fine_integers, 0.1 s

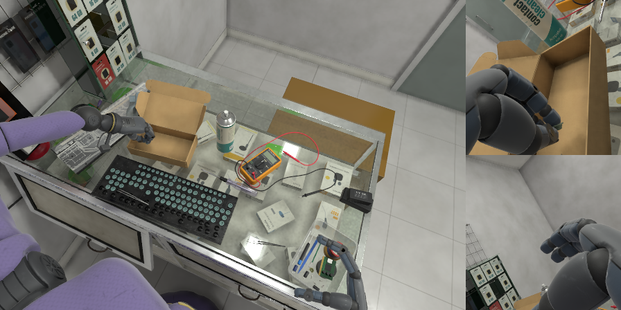R 444 -89 328, -24 96 -12, 89 27 37, 83, tips 17 -11 104, 26 92 107, 7 92 107. L 461 527 59, 15 2 -99, -90 41 -13, 0, tips 17 -33 106, 26 -45 107, 7 -45 107. Camera 277 -20 855, 38 32 -87, 70 -72 4
44441,-8926,32821,-8505,-16566,-12431,8260,1666,-1082,10422,2632,9174,10657,718,9174,10657,46055,52698,5948,-16242,25221,-1033,0,1658,-3347,10569,2632,-4519,10680,718,-4519,10680

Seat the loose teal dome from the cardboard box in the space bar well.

44419,-8927,32833,-8499,-16573,-12440,8260,1666,-1081,10422,2632,9174,10657,718,9174,10657,45737,52233,7622,-16132,24863,-1919,0,1744,-3531,10527,2632,-4406,10637,718,-4406,10637
